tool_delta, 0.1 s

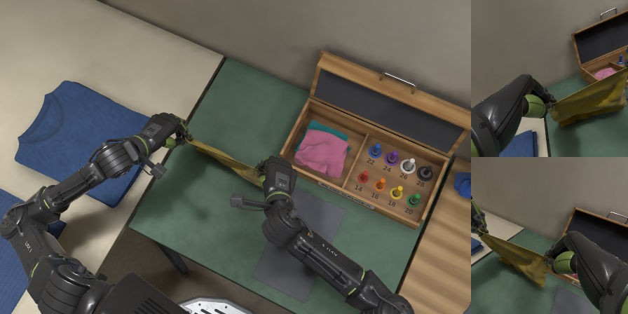R 3 1324 453, -32 88 36, 35 -24 91, 0, tips 14 46 123, 22 52 126, 4 49 126, -13 47 121, -27 49 109. L -179 1329 544, 42 90 12, -40 31 -86, 0, tips 14 -43 124, 22 -49 125, 3 -49 126, -13 -46 122, -28 -49 109. Base. Camera 2371, -4 94 35, 100 4 0

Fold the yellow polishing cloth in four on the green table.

R499484503500500500500t505532481i497477489m501488493r500500500l499500500 L499515502500500500500t506464480i496521490m502512493r500500500l500499500
